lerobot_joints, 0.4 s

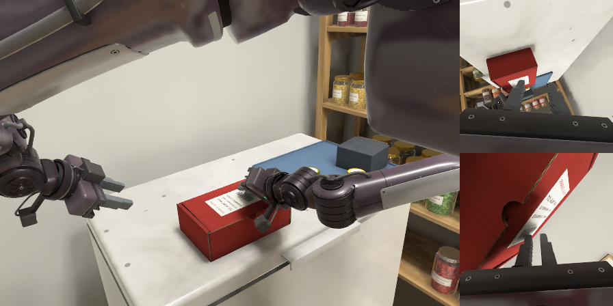R joints 3 7 -54 81 48 -21 63, 532 -19 947, 92 0 -40, 30 67 68, 12. L joints 51 59 -69 71 -46 33 0, 560 269 1022, 26 -75 -61, 91 -1 40, 38. Torso joints 916. Base. Camera -77 398 1363, 78 -48 -40, -55 -84 -6
{"right_j1.pos": 3.0, "right_j2.pos": 6.8, "right_j3.pos": -54.0, "right_j4.pos": 81.2, "right_j5.pos": 47.5, "right_j6.pos": -20.6, "right_j7.pos": 62.8, "right_grip.pos": 11, "left_j1.pos": 51.0, "left_j2.pos": 59.0, "left_j3.pos": -69.5, "left_j4.pos": 71.2, "left_j5.pos": -46.0, "left_j6.pos": 33.3, "left_j7.pos": -0.2, "left_grip.pos": 34, "t1.pos": 916.4, "forward.pos": 0.0, "left.pos": 0.0, "turn_left.pos": 0.0}

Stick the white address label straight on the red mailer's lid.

{"right_j1.pos": 3.0, "right_j2.pos": 7.4, "right_j3.pos": -54.5, "right_j4.pos": 83.3, "right_j5.pos": 48.1, "right_j6.pos": -22.1, "right_j7.pos": 61.9, "right_grip.pos": 11, "left_j1.pos": 50.8, "left_j2.pos": 59.3, "left_j3.pos": -69.3, "left_j4.pos": 71.7, "left_j5.pos": -45.9, "left_j6.pos": 33.2, "left_j7.pos": -0.1, "left_grip.pos": 35, "t1.pos": 916.5, "forward.pos": 0.0, "left.pos": 0.2, "turn_left.pos": 0.0}
